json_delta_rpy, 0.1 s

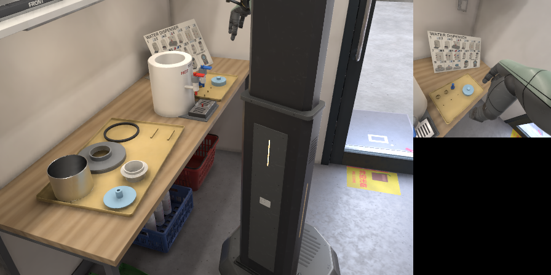R 334 527 1141, -17 19 -97, 73 68 1, 56, tips 20 5 148, 19 107 150, 8 52 90, -13 48 80. Base. Camera -1078 -488 1683, 64 54 -55, 63 -78 -4

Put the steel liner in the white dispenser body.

{"base": {"forward": 0.1, "left": 0.0, "turn_left": 1.7}}
